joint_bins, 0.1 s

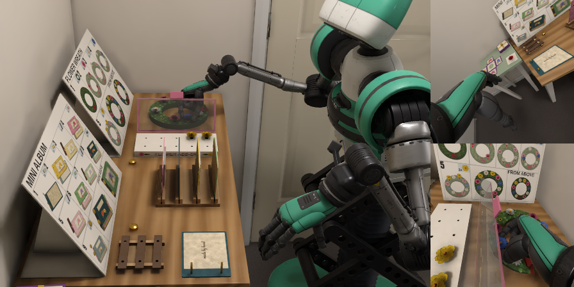R joints 0 36 18 115 40 -67 41, 502 -381 39, 22 38 -90, 86 -51 0, 17, tips 16 24 125, 15 66 126, 7 45 63, -10 43 56, -22 42 51. L joints 3 43 53 126 63 -107 -4, 360 473 206, 0 0 -100, -100 0 0, 96, tips 15 12 123, 21 -106 124, 4 -106 125, -13 -107 122, -28 -104 102. Torso joints 209. Base. Camera 630 1263 924, -12 -85 -52, -99 12 3

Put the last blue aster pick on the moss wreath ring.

128 128 128 128 128 128 128 50 128 127 128 128 128 128 128 128 128 128 128 128 128 128 128 128 128 128 128 128 128 128 255 128 128 128 128 128 128 128 128 128 128 128 128 128 128 128 128 128 128 128
